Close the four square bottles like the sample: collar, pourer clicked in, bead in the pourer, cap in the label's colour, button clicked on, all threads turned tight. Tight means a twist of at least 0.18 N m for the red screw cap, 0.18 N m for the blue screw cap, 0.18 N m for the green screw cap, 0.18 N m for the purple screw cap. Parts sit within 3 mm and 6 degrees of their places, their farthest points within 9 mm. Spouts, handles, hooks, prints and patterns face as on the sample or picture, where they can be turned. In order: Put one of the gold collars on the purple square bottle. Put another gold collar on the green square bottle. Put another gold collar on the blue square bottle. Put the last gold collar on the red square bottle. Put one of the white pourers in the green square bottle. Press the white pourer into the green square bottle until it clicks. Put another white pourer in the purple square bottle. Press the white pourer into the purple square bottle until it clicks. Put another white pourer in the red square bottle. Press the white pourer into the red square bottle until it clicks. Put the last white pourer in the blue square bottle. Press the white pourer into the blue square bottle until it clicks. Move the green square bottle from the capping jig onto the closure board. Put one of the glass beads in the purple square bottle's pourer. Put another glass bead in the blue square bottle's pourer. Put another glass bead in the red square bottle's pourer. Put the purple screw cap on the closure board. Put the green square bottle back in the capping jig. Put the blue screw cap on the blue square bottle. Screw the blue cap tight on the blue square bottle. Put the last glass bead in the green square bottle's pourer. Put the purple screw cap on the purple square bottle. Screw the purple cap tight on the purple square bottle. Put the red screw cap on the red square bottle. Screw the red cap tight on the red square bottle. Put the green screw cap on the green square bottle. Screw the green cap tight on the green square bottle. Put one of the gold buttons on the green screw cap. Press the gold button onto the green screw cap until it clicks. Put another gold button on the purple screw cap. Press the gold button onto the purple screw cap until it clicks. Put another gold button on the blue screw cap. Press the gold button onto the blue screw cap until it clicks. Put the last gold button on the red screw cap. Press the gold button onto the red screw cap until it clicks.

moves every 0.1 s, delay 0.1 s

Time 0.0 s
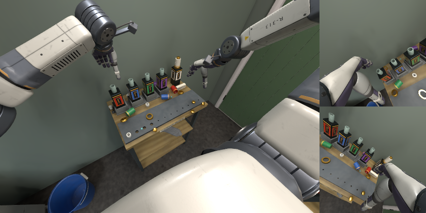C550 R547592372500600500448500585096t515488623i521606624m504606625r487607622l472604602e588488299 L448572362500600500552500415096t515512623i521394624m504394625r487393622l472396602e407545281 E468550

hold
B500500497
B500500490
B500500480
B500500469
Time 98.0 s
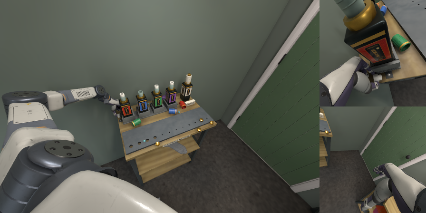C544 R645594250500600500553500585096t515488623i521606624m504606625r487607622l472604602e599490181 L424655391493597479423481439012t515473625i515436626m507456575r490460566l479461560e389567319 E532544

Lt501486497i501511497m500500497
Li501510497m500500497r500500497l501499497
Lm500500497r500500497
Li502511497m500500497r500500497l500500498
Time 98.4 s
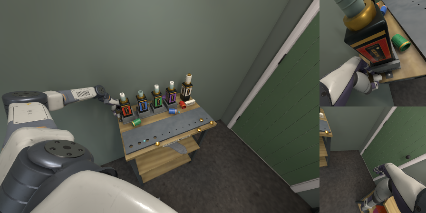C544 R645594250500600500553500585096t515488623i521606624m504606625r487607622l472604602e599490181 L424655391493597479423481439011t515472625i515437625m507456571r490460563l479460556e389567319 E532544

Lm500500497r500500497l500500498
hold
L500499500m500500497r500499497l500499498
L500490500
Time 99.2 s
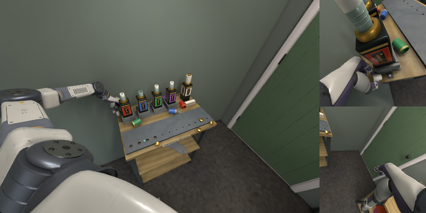C544 R645594250500600500553500585096t515488623i521606624m504606625r487607622l472604602e599490181 L424647391493597479423481439011t515472625i516437626m507456564r490459557l478459552e387563317 E532544

L500438499501500501500m500499499r500499499
L502440496504499503500
L506441493509499505500e486477479
L510442490515498508500
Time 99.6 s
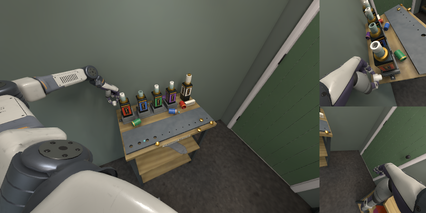C544 R645594250500600500553500585096t515488623i521606624m504606625r487607622l472604602e599490181 L424622391491598481424481438011t515472625i516437626m507455562r490458556l478459551e383553311 E532544

L515445488519497511500
L523447489523497513500
L531452492524497514500
L538463497524497514500
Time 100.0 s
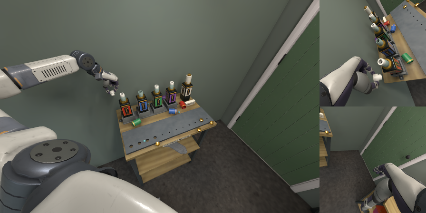C544 R645594250500600500553500585096t515488623i521606624m504606625r487607622l472604602e599490181 L430598388476597507428487431011t515472625i516437626m507455562r490458556l478459551e378544301 E532544

L544476501523497514500
L546491505522498513500
L545501508520498511500
L544511510519498511500
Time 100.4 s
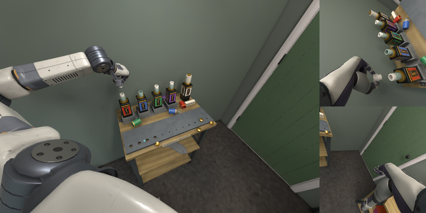C544 R645594250500600500553500585096t515488623i521606624m504606625r487607622l472604602e599490181 L446587388458583536433497426011t515472625i516437626m507455562r490458556l478459551e381549308 E532544

L542518511519497510500
L538524511517497510500
L534526510515498509500e533538526
L523523507511499507500
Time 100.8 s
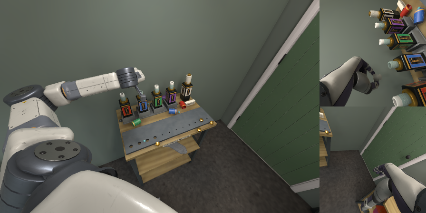C544 R645594250500600500553500585096t515488623i521606624m504606625r487607622l472604602e599490181 L463592393446565553435508424011t515472625i516437626m507455562r490458556l478459551e394568324 E532544

L513517504507500504500
L505510501504500502500
hold
L500501500
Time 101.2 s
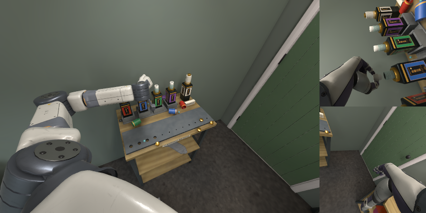C544 R645594250500600500553500585096t515488623i521606624m504606625r487607622l472604602e598490181 L470599395441555560435512425011t515472625i516437626m507455562r490458556l478459551e402575329 E532544

hold
hold
L500503500
L500506500
L500509500
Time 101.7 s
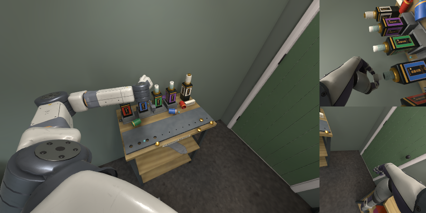C544 R645594250500600500553500585096t515488623i521606624m504606625r487607622l472604602e599490181 L470600395441554560435512425011t515472625i516437626m507455562r490458556l478459551e402576329 E532544

L500510500
L500510500
L501508500
hold
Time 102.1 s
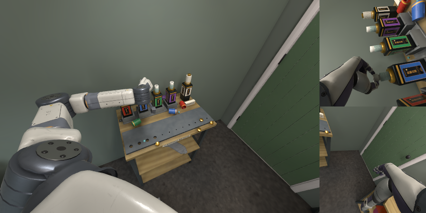C544 R645594250500600500553500585096t515488623i521606624m504606625r487607622l472604602e599490181 L470604395441554560435512425011t515472625i516436626m507455562r490458556l478459551e402577328 E532544

hold
hold
hold
L500501500t501491498i501509498r500499500
Lt500497499i500503499
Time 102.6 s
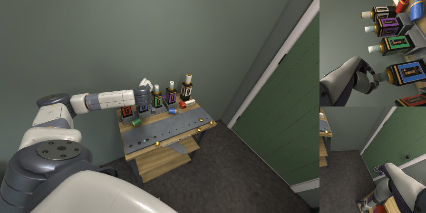C544 R645594250500600500553500585096t515488623i521606624m504606625r487607622l472604602e599490181 L470605395441554560435512425011t515472625i516436626m507455562r490458556l478459551e402578328 E532544

Lt500501500i500499500r500501500
L500499500498500499500t500503500i500497500r500501500
L499497501493501494500t500505500i500496500
L498494502487502488500t501505500i500495500m500501505r500501502l500501501
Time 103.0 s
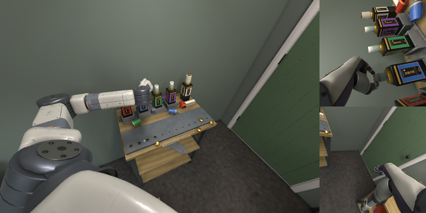C544 R645594250500600500553500585096t515488623i521606624m504606625r487607622l472604602e599490181 L470605395441555559435512425014t514473625i515434626m507455562r490458556l478459551e402577328 E532544

L496492502482502483500t501502500i500497500m500502507r500501506l500502505
L495492503479502481500m499501508l500501504
L495491504477502479500t500499500m499500506
L496492504477502479500m500500505r500500502l500500502
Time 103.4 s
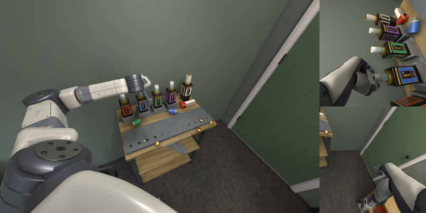C544 R645594250500600500553500585096t515488623i521606624m504606625r487607622l472604602e599490181 L469603396457578545435508424019t515477625i515430626m507457569r490459561l478460555e397571326 E532544

L496493504477502478500m500500502r500500502
L496494504477501479500m500500502r500500502
L496494504479501480500r500500502l501500502
L497496504483500484500r500500502
